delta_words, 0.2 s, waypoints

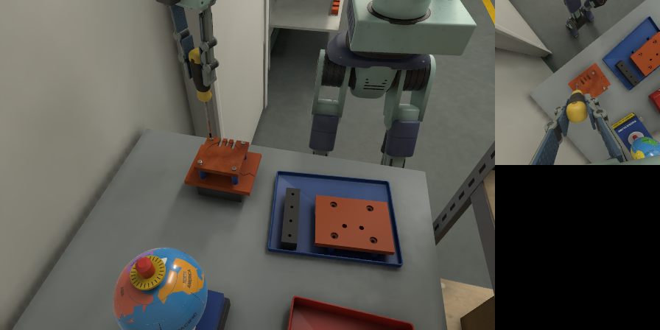R -96 318 513, -1 100 0, 81 0 -59, 31. Base. Camera 589, -2 75 66, 100 3 0

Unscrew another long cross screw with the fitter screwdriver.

R right 0 cw 21 close 9 B500500500
